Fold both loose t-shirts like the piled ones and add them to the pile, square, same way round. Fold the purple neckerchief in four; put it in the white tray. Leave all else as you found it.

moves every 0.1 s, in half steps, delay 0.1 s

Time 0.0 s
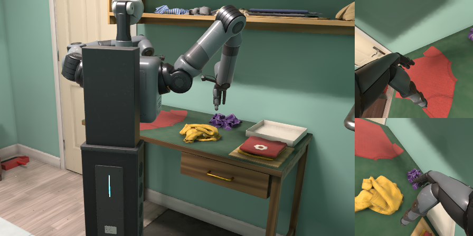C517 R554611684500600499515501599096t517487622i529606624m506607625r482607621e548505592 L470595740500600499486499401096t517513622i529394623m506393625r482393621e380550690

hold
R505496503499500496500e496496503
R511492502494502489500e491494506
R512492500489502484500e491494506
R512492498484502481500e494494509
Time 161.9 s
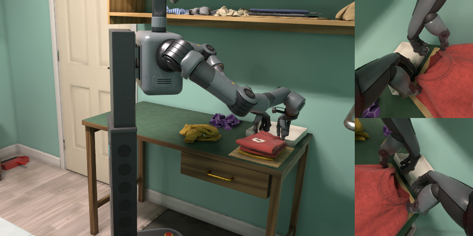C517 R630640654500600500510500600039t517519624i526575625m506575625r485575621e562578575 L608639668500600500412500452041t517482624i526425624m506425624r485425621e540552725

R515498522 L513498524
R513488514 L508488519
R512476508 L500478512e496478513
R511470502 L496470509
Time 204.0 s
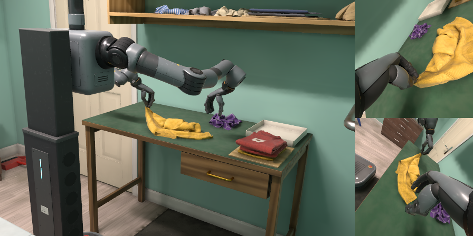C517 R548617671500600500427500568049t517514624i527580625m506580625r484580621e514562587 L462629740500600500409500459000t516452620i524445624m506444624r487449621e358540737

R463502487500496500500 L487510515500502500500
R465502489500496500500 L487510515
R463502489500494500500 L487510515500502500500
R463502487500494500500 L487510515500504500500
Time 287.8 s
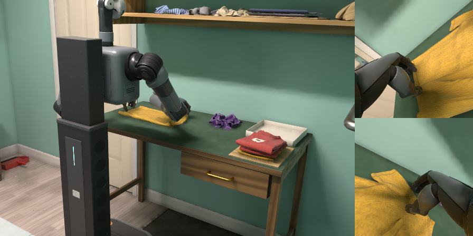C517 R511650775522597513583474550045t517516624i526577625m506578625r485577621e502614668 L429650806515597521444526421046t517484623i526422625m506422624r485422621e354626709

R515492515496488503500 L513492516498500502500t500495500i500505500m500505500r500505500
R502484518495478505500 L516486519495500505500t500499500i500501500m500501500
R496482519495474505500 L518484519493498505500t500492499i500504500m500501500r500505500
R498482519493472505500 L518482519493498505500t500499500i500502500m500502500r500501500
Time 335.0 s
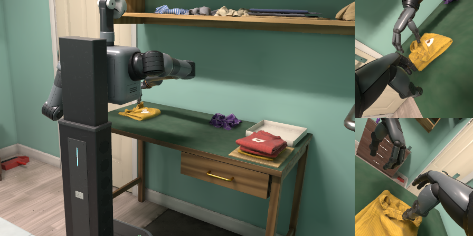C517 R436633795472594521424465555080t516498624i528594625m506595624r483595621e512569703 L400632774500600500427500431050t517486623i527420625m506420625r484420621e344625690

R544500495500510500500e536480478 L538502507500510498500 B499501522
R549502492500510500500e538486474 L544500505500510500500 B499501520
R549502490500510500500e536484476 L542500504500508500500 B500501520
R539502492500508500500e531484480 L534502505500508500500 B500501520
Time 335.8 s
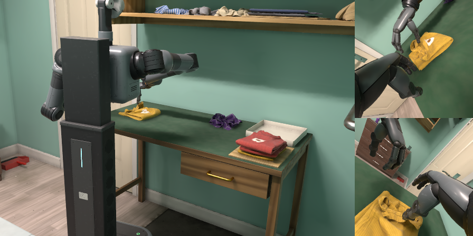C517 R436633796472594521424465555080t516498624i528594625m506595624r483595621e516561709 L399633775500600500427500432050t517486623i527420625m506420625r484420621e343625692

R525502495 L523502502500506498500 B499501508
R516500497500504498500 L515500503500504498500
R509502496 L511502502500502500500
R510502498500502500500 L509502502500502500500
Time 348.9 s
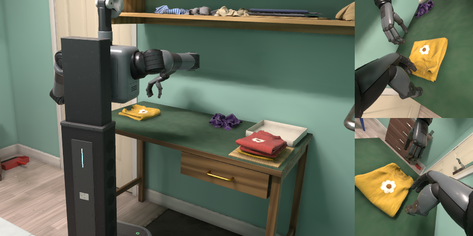C517 R469629799500600500410500543049t517514623i527580625m506580625r484580621e518559709 L413631795492600500404492473050t517486623i527420625m506420625r484420621e343613727

R476506511500496500500 L495502487501464494500
R476506511500496500500 L493502487501464496500
R477506509500496500500 L493502487501464496500
R475506509500496500500 L495504487503464495500
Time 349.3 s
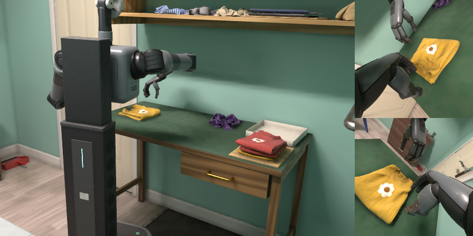C517 R464630800500600500408500540049t517514623i527580625m506580625r484580621e514561712 L412630792496600499415496448050t517486623i527420625m506420625r484420621e342617719

R478506511500496500500 L495504487503464493500
R477506509500496500500 L496502489501466494500
R485504505 L496502493502480498500
L498502498500494500500
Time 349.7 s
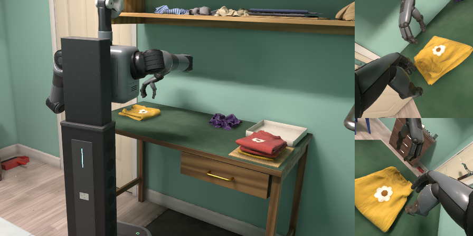C517 R460631802500600500407500537049t517514623i527580625m506580625r484580621e510563714 L412631789500600500431500428050t517486623i527420625m506420625r484420621e343621711

R498502502 L498502500
Re505494497
L498502500500500500500
hold
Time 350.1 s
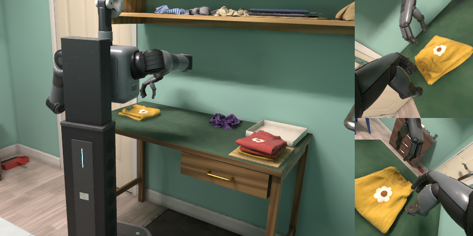C517 R460631802500600500407500537049t517514623i527580625m506580625r484580621e509562715 L412630789500600500431500427050t517486623i527420625m506420625r484420621e343621711

hold
R502502500 L500502502 B500500501
L502504502 B500500503
R504502499 L502502502500502500500 B500500505
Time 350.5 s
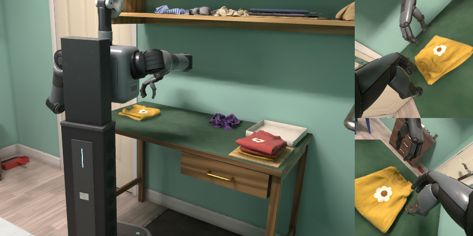C517 R460631802500600500407500537049t517514623i527580625m506580625r484580621e509562715 L412631789500600500431500427050t517486623i527420625m506420625r484420621e343621711

R504500499 L504502501 B500500507
R506500499 L504502501500502500500 B500500509
R510502498500502500500 L508502500500502500500 B500500511
R516502497500504500500 L513500502500502500500 B500500512
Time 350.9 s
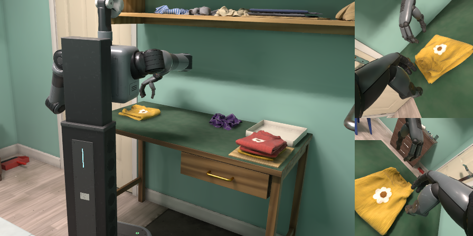C517 R458630803500600500406500535049t517514623i527580625m506580625r484580621e509562716 L411631789500600500432500427050t517486623i527420625m506420625r484420621e342621710

R519502494500504500500 L518502500500504500500 B500500513
R525502493500506500500 L522502500500506500500 B500500515
R527502493500506498500 L525502501500506500500 B500500517
R529502492500506498500 L525502503500506500500 B500500518
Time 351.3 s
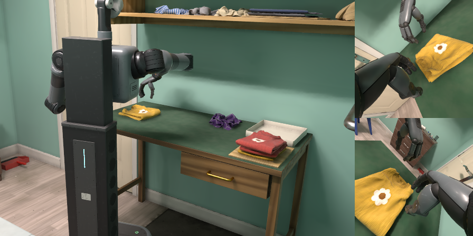C517 R457631803500600500406500535049t517514623i527580625m506580625r484580621e510562717 L409631789500600500432500426050t517486623i527420625m506420625r484420621e342621709

R531502492500506500500 L527502503500506500500 B500500519
R536502489500506500500e536490474 L533502502500506500500 B500500520
R540500488500508500500e535488479 L537502501500508498500 B500500522
R543500489500508500500 L539500500500508498500 B500500522
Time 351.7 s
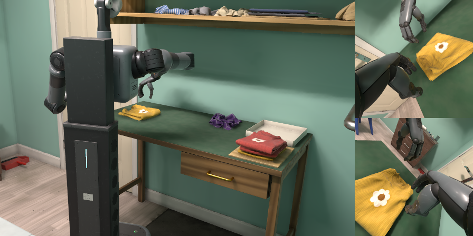C517 R456631803500600500406500534049t517514623i527580625m506580625r484580621e512560719 L408631789499600500433499425050t517486623i527420625m506420625r484420621e341621709

R542502487500508500500 L537500501500508500500 B500500523
R544500487500508500500 L539502502500510500500 B500500523
R548500486500510500500 L543502502500510500500 B500500525
R548502486500510500500 L545502501500510500500 B500500525
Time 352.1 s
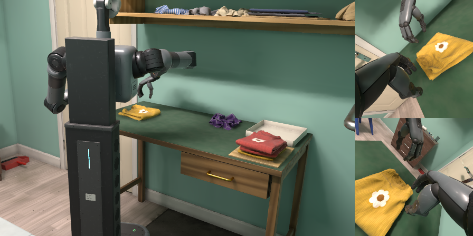C517 R455630804500600500406500534049t517514623i527580625m506580625r484580621e515559721 L407631789500600500433499425050t517486623i527420625m506420625r484420621e341620708

R548502484500510500500e537488470 L545502501500510500500e532500518 B500500525
R550502484500510500500 L545502501500510498500 B500500524
R552500485500510498500 L547500501502510498500 B500500524
R552502484498510498500 L547500501502510500500 B500500524
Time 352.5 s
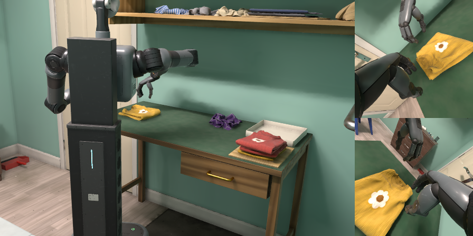C517 R455631804500600501406500534049t517514623i527580625m506580625r484580621e517557723 L407631789500600499433500425050t517486623i527420625m506420625r484420621e342620707

R552502484498510500500 L545502501500510500500 B500500524
R550502486500510500500 L543502502500508500500 B500500524
R548500486500508500500 L545502501500508500500 B500500523
R548502484500508500500e531488469 L545500501500510500500 B500500522
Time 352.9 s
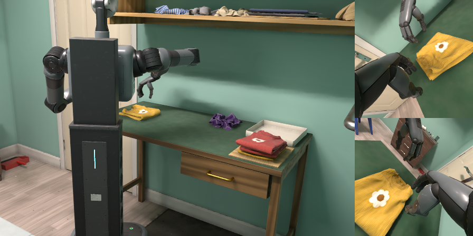C517 R455631804500600500406500534049t517514623i527580625m506580625r484580621e519555724 L408631789500600500434500425050t517486623i527420625m506420625r484420621e343619706

R548502486500510500500 L543500500500510498500 B500500520
R546500487500510500500 L541502500500510498500 B500500519
R544502485500508498500 L539502500500508500500 B500500519
R540502486500508498500 L537500501500508500500 B500500518
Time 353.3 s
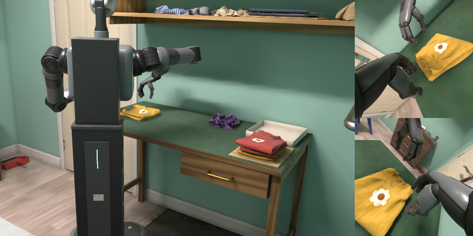C517 R456631803500600500406500535049t517514623i527580625m506580625r484580621e520553725 L409631789500600500433500426050t517486623i527420625m506420625r484420621e344617705

R536500489498508500500 L535502499500508500500 B500500516
R535500489498506500500 L531502502502506500500 B500500514
R535502489500506500500 L531500500502506500500 B500500512
R531502490500506500500 L528500498500506500500 B500500511
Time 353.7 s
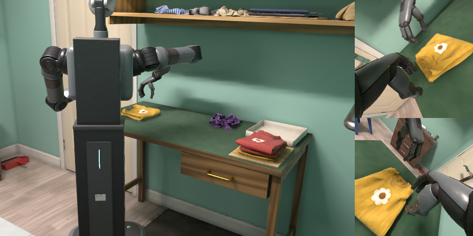C517 R458631803500600500406500535049t517514623i527580625m506580625r484580621e521552725 L410631789500600500432500426050t517486623i527420625m506420625r484420621e344616704

R527500491500506500500 L524500499500506498500 B500500509
R521500492 L518502500500504498500 B501500508
R517502493500504500500 L516502501500504500500 B501500506
R513502495 L513502502500504500500 B500500504
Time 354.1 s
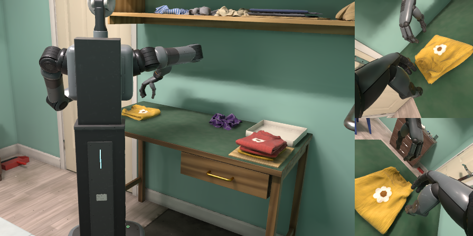C517 R459631802500600500407500536049t517514623i527580625m506580625r484580621e522550724 L412631789500600500432500427050t517486623i527420625m506420625r484420621e345615705

R513502495500502498500 L510502500
R509498496500502498500 L508500498500502500500
R505500495500502500500 L506500499
R504500497 L504502499
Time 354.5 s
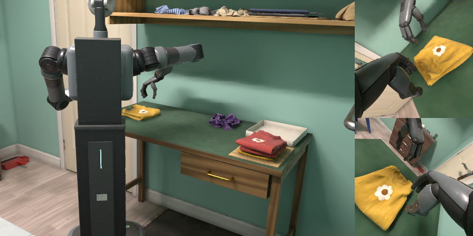C517 R461630802500600500407500537049t517514623i527580625m506580625r484580621e523550723 L414631789500600500430500428050t517486623i527420625m506420625r484420621e346615705

L500502500
R498502500
hold
hold
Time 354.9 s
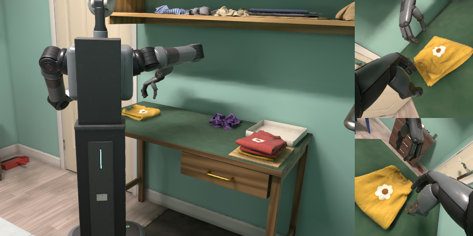C517 R462631802500600500407500538049t517514623i527580625m506580625r484580621e523550722 L414631789500600500430500428050t517486623i527420625m506420625r484420621e347615705

hold
R489502504500496500500 L500502498500486500500e498498502
R479504508500492500500 L501504496500470500500e493496504
R476504511500490500500 L501504496500464500500e491496504
R476502511500490500500 L501504496502464500500e493494505
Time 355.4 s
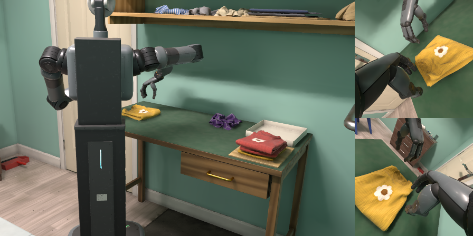C517 R460631803500600500406500535049t517514623i527580625m506580625r484580621e522551724 L414631789499600500438499421050t517486623i527420625m506420625r484420621e345614705

R476502511500490500500 L501504496502464500500e494492509
R478504511502490500500 L501504496500464500500e498492511
R476504511500490500500 L499504496500464498500
R476504511500490500500 L500504498500464500500e512496508
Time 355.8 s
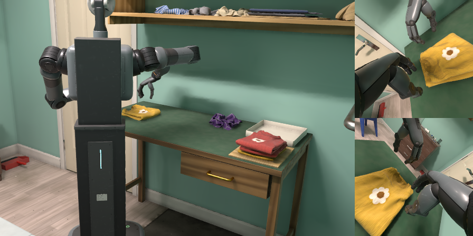C517 R456632805500600500404500528049t517514623i527580625m506580625r484580621e519553728 L415632788500600500462500408050t517486623i527420625m506420625r484420621e343613706

R476504511500490500500 L501506496500464500500e507488517
R478504511500490498500 L501504496500464500500e504484522
R478504511502490500500 L501504496500464500500e508484521
R477504509502490500500 L502504498500466500500e513484522
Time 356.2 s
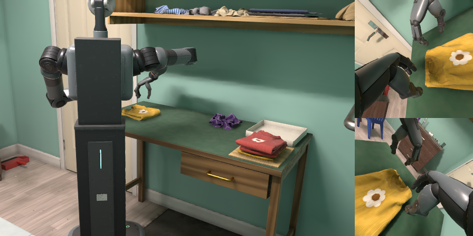C517 R451632807500600500402500520049t517514623i527580625m506580625r484580621e515555732 L416632787500600500488500401050t517486623i527420625m506420625r484420621e344612708

R475508509500492500500 L506508499500466500500e515482525
R473510507500494500500 L510512500500468500500e520480527
R475512507500496500500 L511512502500470500500e524478526
R475512507500496500500 L512512500500470500500e527478525
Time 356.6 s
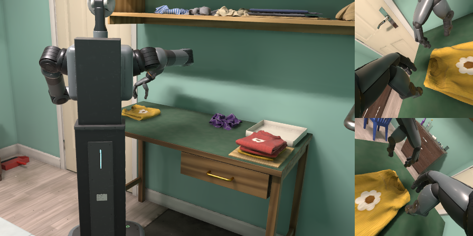C517 R446634809500600500401500514049t517514623i527580625m506580625r484580621e511558736 L417634787500600500513500401050t517486623i527420625m506420625r484420621e346608713

R475512507500496500500 L512512500500468500500e531480524
R475512507500496500500 L510512500500468500500e538488517
R473512507500496498500 L511510502500468498500e547494509
R475512507500496498500 L511512502500472500500
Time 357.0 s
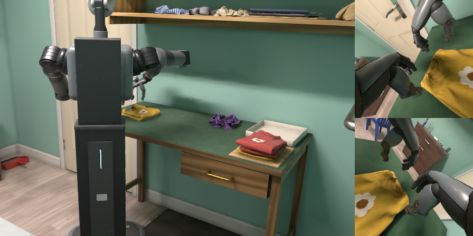C517 R441636811500600500401500511049t517514623i527580625m506580625r484580621e506560739 L420636787500600500536500407050t517486623i527420625m506420625r484420621e351605717

R484514503 L509516502500482500500
R491518498 L502520502
R495522495 L500522502
R495522495 L500520502
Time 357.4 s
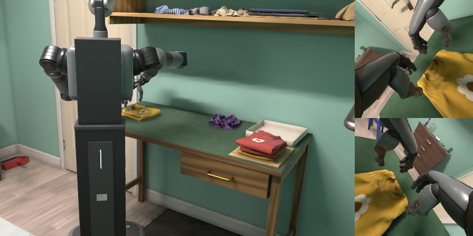C517 R438639812500600500400500509049t517514623i527580625m506580625r484580621e503562741 L422639788500600500549500413050t517486623i527420625m506420625r484420621e357605717

L500512502
hold
hold
R500500498
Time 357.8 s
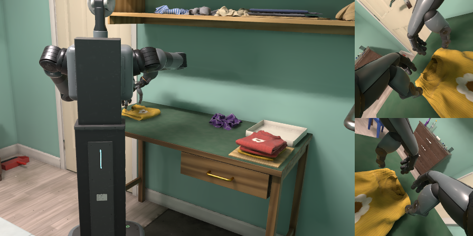C517 R437642811500600500400500509049t517514623i527580625m506580625r484580621e503563741 L422642788500600500549500413050t517486623i527420625m506420625r484420621e358605717

hold
hold
hold
L496500499
hold
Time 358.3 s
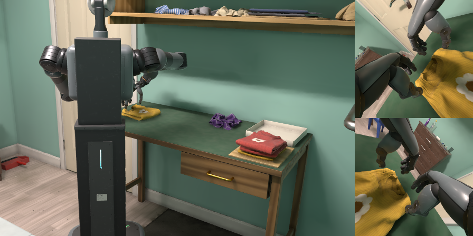C517 R438642811500600500400500509049t517514623i527580625m506580625r484580621e503563741 L422642788500600500549500413050t517486623i527420625m506420625r484420621e357605717

hold
hold
R498514498 L498514500
R498524498 L498526500
R500530498 L500530500
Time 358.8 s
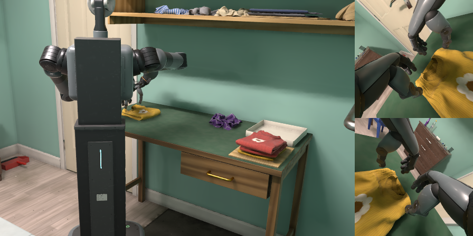C517 R438643811500600500400500509049t517514623i527580625m506580625r484580621e503564741 L422643788500600500549500413050t517486623i527420625m506420625r484420621e357606716

R500528498 L500528500
R501530496 L500530500
R499526496 L500528498
R500516498 L498516498
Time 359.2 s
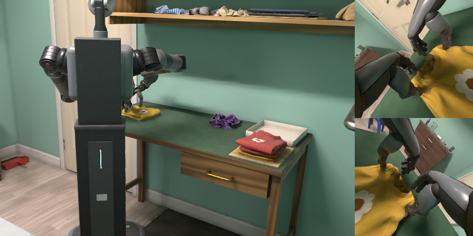C517 R438649811500600500400500509049t517514623i527580625m506580625r484580621e502567741 L423649788500600500549500413050t517486623i527420625m506420625r484420621e358607715

hold
R498502498
L498502500t500500501
hold
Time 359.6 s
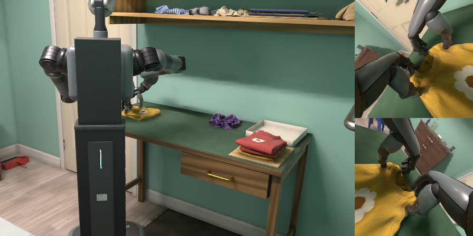C517 R438651810500600500400500509049t517514623i527580625m506580625r484580621e502568740 L423651788500600500548500413050t517487623i527420625m506420625r484420621e358607715

hold
R498508500 L498508498
R498514500 L498514498t499500500
R498516498t500500501 L498516500
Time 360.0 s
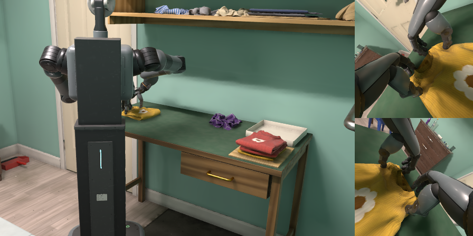C517 R438652810500600500400500509049t517514623i527580625m506580625r484580621e501569741 L422652788500600500548500413050t517487624i527420625m506420625r484420621e358607715

R498516500 L498516500
L498514500
Lt501499500
Lt501500500
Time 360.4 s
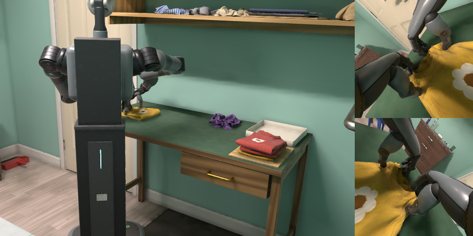C517 R438653810501600500400501509049t516514624i527580625m506580625r484580621e500570741 L423653788501600500548499413050t516486624i527420625m506420625r484420621e359608714

R500510500500498502500
Re502500500 Lt502500500
Rt500500499
hold
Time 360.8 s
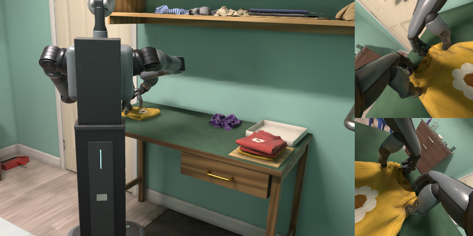C517 R438653810500600501400500509050t517513624i527580625m506580625r484580621e500569741 L423653788501600499548499413050t516486623i527420625m506420625r484420621e359608714

Rt500502499i500498500m500498500r500498500 Lt502498500i500502500m500502500r500502500
Rt500505500m500499500r501494500 Lt501493500i500503500r501506500
R502510500t501512499i500494499m500497499 L498512500t502486498i499507499m500504499
R500510500t501519498i499490499m500495499r500495500 L496512501t502482498i499509499m500504499r500505500
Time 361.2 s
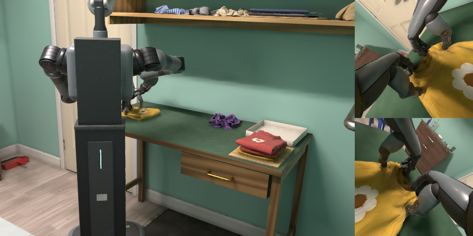C517 R438653810500600501400500509047t517514623i526578624m506579624r485577621e500569741 L423653788501600499548499412047t516485623i526423625m506422625r485423621e359607714

Rt501515498i499493499r500497500 Lt502486498i500506499r500503500
Ri500496500m500496500r500496500 Lt502491499i500503500m500503500r500504500
R494508501t501505499i500498500m500497500r500495500 Lt501497500m500503500r500505500
Rt501502500i500499500
